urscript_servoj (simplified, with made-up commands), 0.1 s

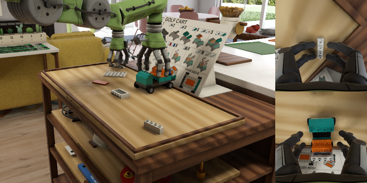R joints -17 37 32 30 137 124 59, 632 -34 92, -2 0 -100, -8 100 0, 97, tips 19 -57 147, 18 56 147, -18 56 147, -18 -56 147. L joints 11 55 8 19 151 97 -10, 673 316 20, 1 0 -100, 85 52 1, 26, tips 18 21 131, 18 -21 130, -18 -21 131, -18 21 130. Torso joints 768. Base. Camera -14 -950 404, 50 80 -34, 85 -53 1
right: servoj([-0.2888, 0.6451, 0.5541, 0.5290, 2.3849, 2.1663, 1.0265])
right: rq_move(59)
right: set_thumb([0.019, -0.057, 0.147])
right: set_index([0.018, 0.056, 0.147])
right: set_middle([-0.018, 0.056, 0.147])
right: set_ring([-0.018, -0.056, 0.147])
left: servoj([0.1982, 0.9540, 0.1451, 0.3253, 2.6318, 1.6929, -0.1678])
left: rq_move(202)
left: set_thumb([0.018, 0.021, 0.131])
left: set_index([0.018, -0.021, 0.130])
left: set_middle([-0.018, -0.021, 0.131])
left: set_ring([-0.018, 0.021, 0.130])
set_torso([0.768])
set_base([0.000, 0.000, 0.0000])

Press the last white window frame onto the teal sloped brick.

right: servoj([-0.2851, 0.6891, 0.4943, 0.5204, 2.4178, 2.1091, 1.0568])
right: rq_move(58)
right: set_index([0.018, 0.057, 0.147])
right: set_ring([-0.018, -0.057, 0.147])
left: servoj([0.1979, 0.9893, 0.1052, 0.3090, 2.6355, 1.6791, -0.1607])
left: set_thumb([0.018, 0.022, 0.130])
left: set_middle([-0.018, -0.020, 0.131])
left: set_ring([-0.018, 0.031, 0.135])
